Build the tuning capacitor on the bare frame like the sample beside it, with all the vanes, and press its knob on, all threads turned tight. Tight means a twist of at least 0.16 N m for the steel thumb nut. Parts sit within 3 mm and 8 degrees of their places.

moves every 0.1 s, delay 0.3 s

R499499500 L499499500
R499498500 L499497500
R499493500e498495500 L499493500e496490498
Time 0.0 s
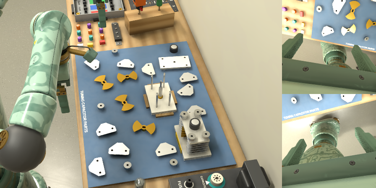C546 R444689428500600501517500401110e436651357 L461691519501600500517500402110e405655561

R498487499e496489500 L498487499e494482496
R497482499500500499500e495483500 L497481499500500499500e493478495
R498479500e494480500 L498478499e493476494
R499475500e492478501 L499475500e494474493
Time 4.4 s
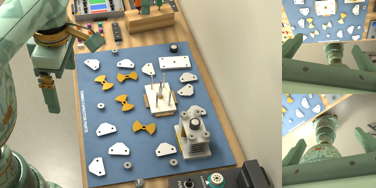C546 R456639382500600500486500401110e415599326 L500641463501600499486500401110e445601514

L499499502500500500500 B514489470
B511491476
B508494483
B505497491
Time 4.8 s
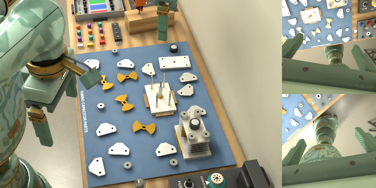C546 R457639365500600500475500403110e409599312 L510641441501600500475500403110e463601495

hold
hold
hold
hold
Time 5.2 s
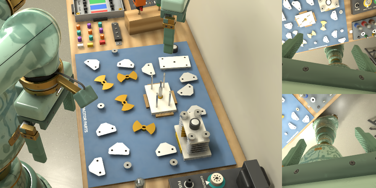C546 R456639357500600500470500405110e406599307 L514641430500600500470500405110e470601486

hold
hold
hold
hold
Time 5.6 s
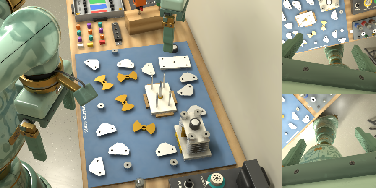C546 R456639357500600500470500405110e406599307 L513641430500600500470500405110e470601486

hold
hold
R497500493 L501507502500502500500
R495500485 L503516504500505500500
R491499473 L507528507500509500500
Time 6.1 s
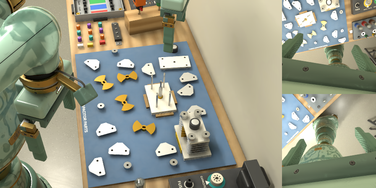C546 R456639357500600500470500405110e406599307 L513641430500600499470500405110e470601486

R488499464 L511540512500513500500
R488500466 L514546516500518500500
R491500474 L518548519500523500500
R495499485 L522549524500528500500
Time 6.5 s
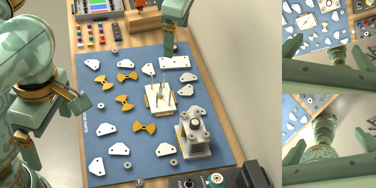C546 R454639351500600500470500405110e401600303 L515648432500600500463500407110e472606489

R498499494 L526549528500532500500
L526548528500533500500
L525549526500531499500
L522549522500527499500
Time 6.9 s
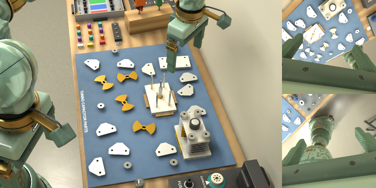C546 R450639339500600500470500405110e393602297 L523669440500600500433500426110e476622495

L518549518500523500500
L513548514500517499500
L510548511500512499463
L506548506500508499500
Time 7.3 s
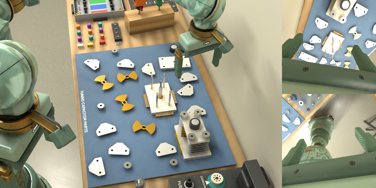C546 R450639338500600500470500405110e393602297 L535691452500600500407500463110e478638497

L503549502500504499500e499522492
L501548500e499521490
L500545499e498522488
L499537499499500499500e499519489
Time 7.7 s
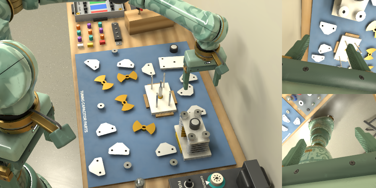C546 R450639338500600500470500405110e393602297 L539713457499600500401500484073e478651494

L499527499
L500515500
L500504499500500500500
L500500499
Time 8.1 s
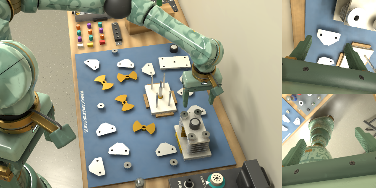C546 R450639338500600500470500405110e393601297 L539733457500600500401500485073e477660489

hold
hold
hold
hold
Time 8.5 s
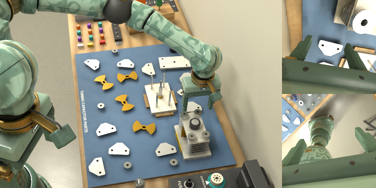C546 R450639338500600500470500405110e393601297 L540737457500600500401500485073e477662488

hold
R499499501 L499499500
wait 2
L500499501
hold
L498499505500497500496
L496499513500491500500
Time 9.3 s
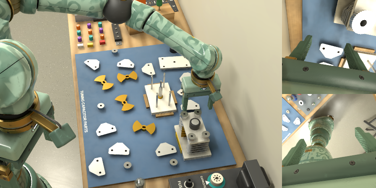C546 R450639339500600500470500405110e393601297 L539737457500600500401500485073e477662488

L493500527500481500500
L489500543500470500500
L488499549500467500500
L490499542500472500500
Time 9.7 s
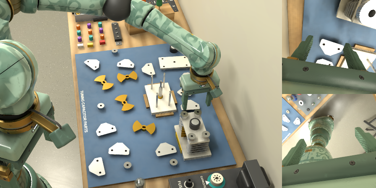C546 R450639338500600500470500405110e393601297 L539737461500600500403500475069e477662491

L493500527500481500500
L497500512500491500500
R499500499 L499499503
hold
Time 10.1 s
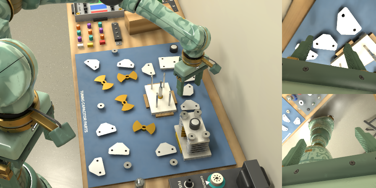C546 R450639339500600500470500405110e393601297 L534737480501600500423500436069e472660507

L499499500500500501500
hold
L500500500
hold
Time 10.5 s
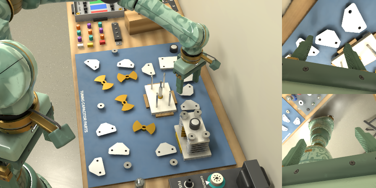C546 R450639338500600500470500405110e393601297 L534737482501600500427500432069e470659510

hold
L500502501
L500506501
L499511501
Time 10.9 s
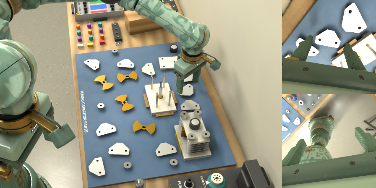C546 R450639338500600500470500405110e393601297 L534737482500600500427500432069e471659509

L499513501
L500511500500500499500
L500508500
hold
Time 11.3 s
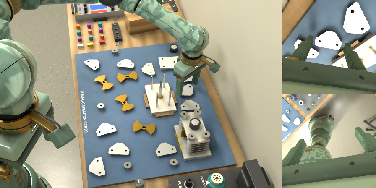C546 R450639339500600500470500405110e393601297 L534741482500600500427499432069e471661508

L499500500500500500460
L499499500500500500460
L500499501500500500460
hold
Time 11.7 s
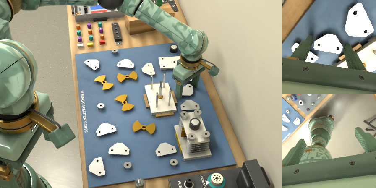C546 R450639339500600500470500405110e393601297 L534744482500600500427500432069e471663507

hold
hold
L499500500500500500490
L499500500500500500490
L500498500500500500490
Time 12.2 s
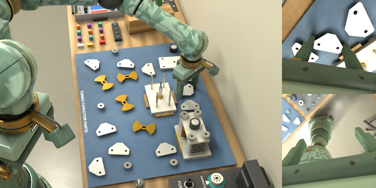C546 R450639339500600500470500405110e393601297 L534744482500600500427500432061e471663507

L500492500e501492503
L499482500
L497467500500501500500
L493455499500505500500
L478452497500515500500
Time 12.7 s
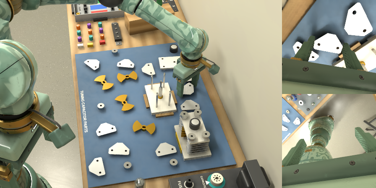C546 R450639338500600500470500405110e393602297 L534741482500600500427500432061e471661508

L463458496500524501500
L454473496500530501500
L453487495500532501500
L465495496500523501500
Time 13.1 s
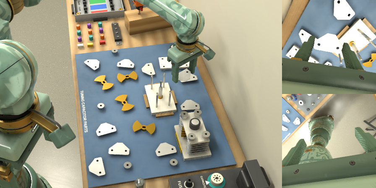C546 R450639338500600500470500405110e393602297 L527723481501600500417501444061e468653517

L481499498500513502500
L492500499
hold
L499500500
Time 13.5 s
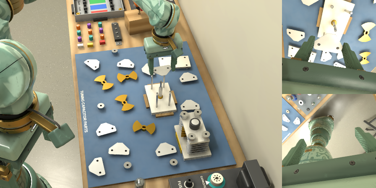C546 R450639339500600500470500405110e393602297 L510717480501600500402501480061e459649529

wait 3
L499501502
L499502504
L499506506
L498510507
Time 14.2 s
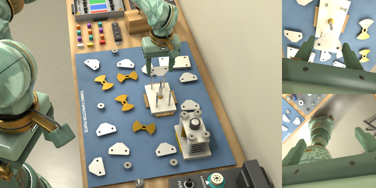C546 R450639339500600500470500405110e393602297 L509717480500600500402500482061e459649529

L499511505
L500509502
L499506500
L499504500
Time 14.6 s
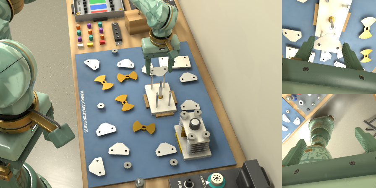C546 R450639339500600500470500405110e393602297 L509720482500600500402500482061e457650530

hold
hold
hold
L500503500
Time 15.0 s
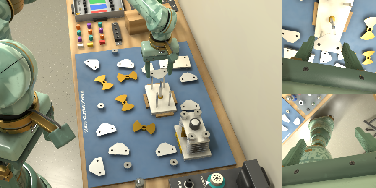C546 R450639338500600500470500405110e393602297 L509724482500600500402500482061e457651530

L500507500
L499513499
L499518499
L500520500
L500521500
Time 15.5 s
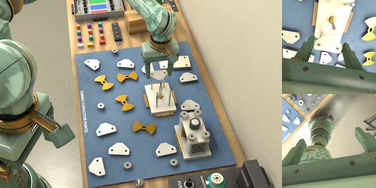C546 R450639338500600500470500405110e393602297 L509725483500600500402500482061e458651530

L499520500
L499517500e503503496
L500511500
L500505500
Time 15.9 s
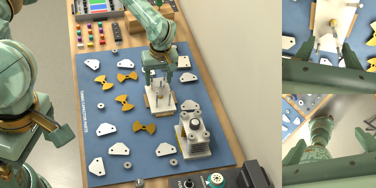C546 R450639339500600500470500405110e393602297 L509734482500600500402500482061e459655528

hold
hold
hold
L500500500500500500510
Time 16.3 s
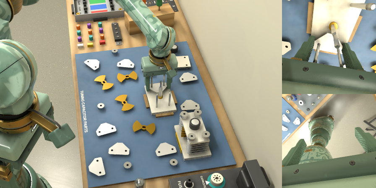C546 R450639339500600500470500405110e393602297 L509740482500600500402500482061e459656527

L500500500500500500509
hold
hold
L499495500
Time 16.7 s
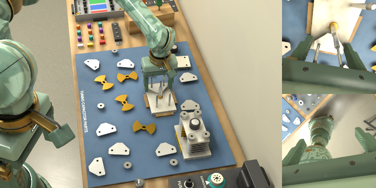C546 R450639339500600500470500405110e393602297 L509740482500600500402500482071e459656527

L499488500
L500475501
L500461501
L504459502
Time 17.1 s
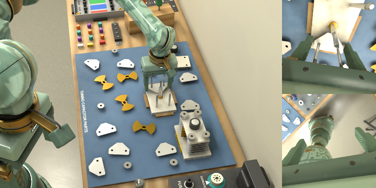C546 R450639339500600500470500405110e393602297 L509738482500600500402500482070e459656527

L511468506
L524482513500499500503
L540496521500498500500
L548511525500498500500
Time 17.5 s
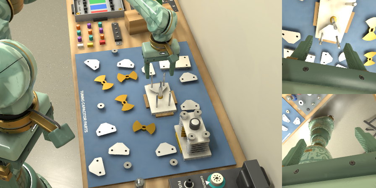C546 R450639339500600500470500405110e393602297 L510723483500600500402500482070e458651530

L547525525500498499500
L537533520
L522533512
L510526506
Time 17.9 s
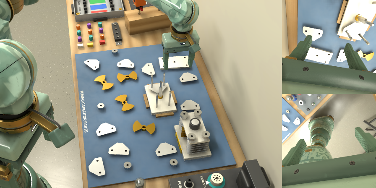C546 R450639339500600500470500405110e393602297 L528724492500600499402499480073e463651524

L504514503
hold
L500501500
hold
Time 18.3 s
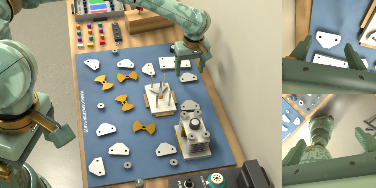C546 R450639338500600500470500405110e393602297 L536736497500600499402500479073e469659513

hold
hold
L499502500500499500500
L499506500
L499511500500499500500
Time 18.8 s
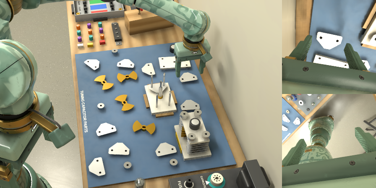C546 R450639339500600500470500405110e393602297 L537737497501600500402501479073e469660513

L499515500
L500512500
L500508501
hold
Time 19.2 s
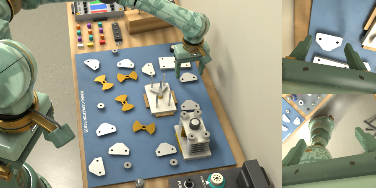C546 R450639339500600500470500405110e393602297 L536740497501600500403500478073e469661512

L499500500500500500460
L499499500500500500460
L500500500500500500460
L500500500500500500490
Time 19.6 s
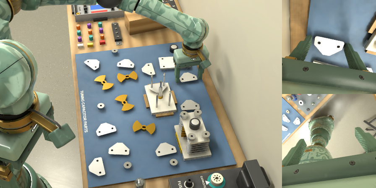C546 R450639339500600500470500405110e393602297 L536744497501600500403501477073e469664510

L500498500500500500490
L500491500500500500490
L499482499
L494467492e496480517
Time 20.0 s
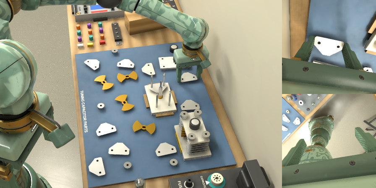C546 R450639339500600500470500405110e393602297 L536744497501600500403500477061e469664510

L488454483500501500500e495473521
L480453468
L473459454500502501500
L469473448
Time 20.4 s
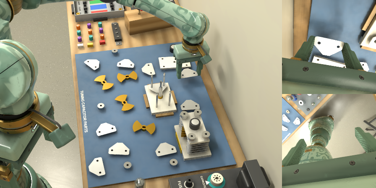C546 R450639339500600500470500405110e393602297 L536736496501600500403501477061e468659514

L468487446499502501500
L470496450499502501500
L474499456
L482500470500501501500
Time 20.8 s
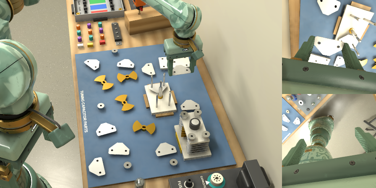C546 R450639338500600500470500405110e393602297 L525718478501600500402502480061e467650519

L491499485
L496499494
hold
hold
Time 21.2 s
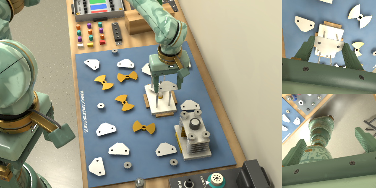C546 R450639339500600500470500405110e393602297 L515718460501600500402501481061e469650515

L500500500
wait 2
L499501503
L498502507
L497506510
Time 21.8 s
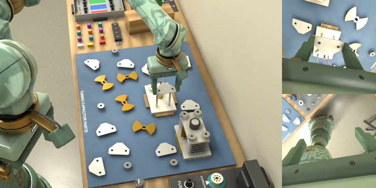C546 R450639338500600500470500405110e393602297 L513718458500600500402500482061e470650515

L497510510
L498510507
L499508503
L500506500
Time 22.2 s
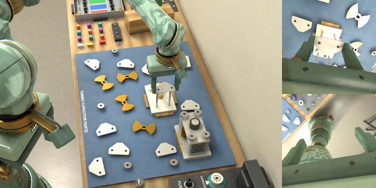C546 R450639338500600500470500405110e393602297 L513719461500600500402500482061e468651517

L500504500
hold
hold
hold
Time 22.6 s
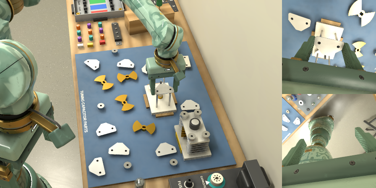C546 R450639339500600500470500405110e393602297 L512723462500600500402500482061e468653517

L499503500
L499507500
L500513500
L500518500
L500520500e501506496
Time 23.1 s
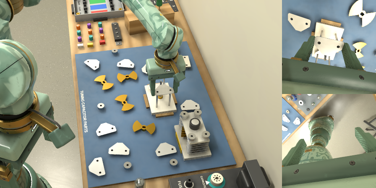C546 R450639338500600500470500405110e393602297 L512724463500600500402500482061e467653517

L499521499
L500520500
L500517500
L500511500
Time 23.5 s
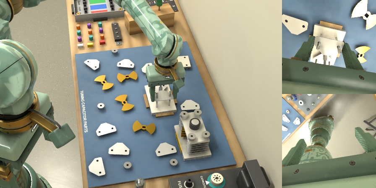C546 R450639339500600500470500405110e393602297 L512732463500600500402500482061e468656516

L499506500
hold
hold
hold
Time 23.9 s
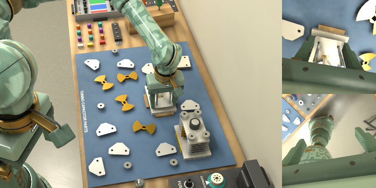C546 R450639339500600500470500405110e393602297 L513739462500600500402500482061e468659514

L500500500500500500510
L500500500500500500509
hold
hold
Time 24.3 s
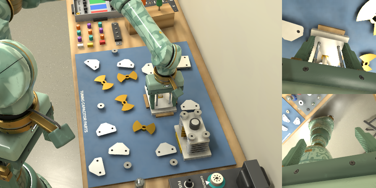C546 R450639338500600500470500405110e393602297 L512740462500600500402500482062e468660514

L499495500
L499488500
L500475500
L500461500
L495460502500499500500
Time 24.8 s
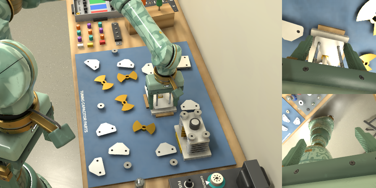C546 R450639338500600500470500405110e393602297 L512739462500600500402500482070e468659514

L486469503500496500500
L472482505500492500500
L456494509500489500500
L446509511500486501461
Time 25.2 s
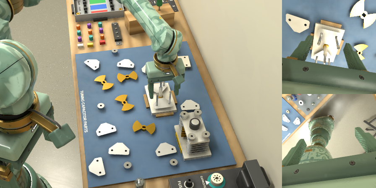C546 R450639338500600500470500405110e393601297 L512725463501600500402501481070e467653518

L444524511500485501500
L454532508500488501500
L471533505500493501500
L485526503500497501500
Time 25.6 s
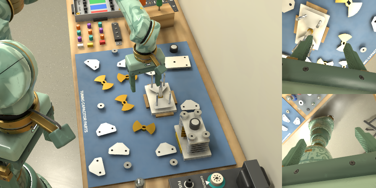C546 R450639339500600500470500405110e393602297 L494722466501600500406501466058e460650528

L494514501
L498505500
hold
hold
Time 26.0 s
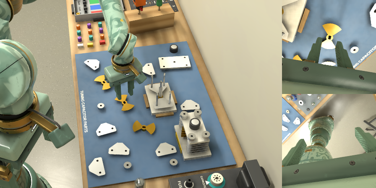C546 R450639339500600500470500405110e393602297 L481735469501600500411501454031e455655531

hold
L501502500500499500500
L501506500
L500511500
L500514500e503504496
